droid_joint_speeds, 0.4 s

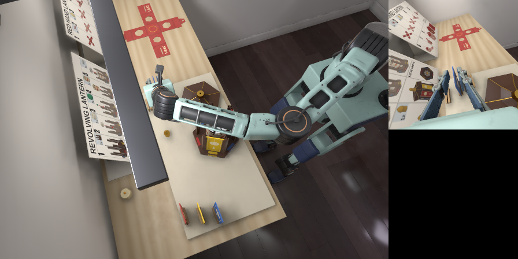R joints -27 95 -94 64 -130 -62 64, 671 -273 146, 1 -80 -60, -100 -1 -1, 25. Torso joints 406. Base. Camera 692 307 893, -12 -40 -91, -94 34 -3

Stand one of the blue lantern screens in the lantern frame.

[0.00, 0.01, 0.00, 0.00, 0.00, 0.00, 0.01, 0.82, 0.000, 0.000, 0.000, 0.000]
